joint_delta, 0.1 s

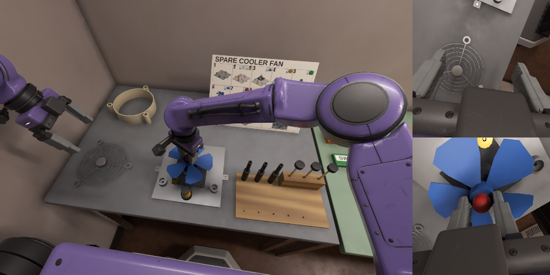R joints 113 -9 59 82 -40 -73 128, 431 113 134, 0 0 -100, -50 -86 0, 33. L joints 152 103 48 116 -27 -127 -13, 384 395 274, 6 -37 -93, -99 -17 0, 94. Torso joints 775. Base. Head 8 54. Camera 123 10 681, 58 8 -81, 13 -99 0

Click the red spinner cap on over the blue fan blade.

R520507509506519485500505 L500501501501500499501500
